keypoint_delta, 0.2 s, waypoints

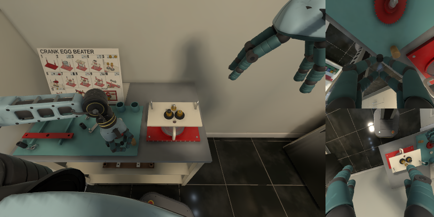R 219 165 222, 0 100 0, -95 0 30, 112, tips 19 -66 131, 19 66 131, -19 66 131, -19 -66 131. L -160 500 212, 17 97 -18, 71 0 70, 12, tips 19 14 131, 19 -14 131, -19 -10 130, -19 7 130. Base. Camera 585, 0 78 63, 100 0 0

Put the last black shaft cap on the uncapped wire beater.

R500500500500500500500500500i500500500m500500500 L536435516492500491509500508t500497499i500505499m500500500r500500500 B500500500
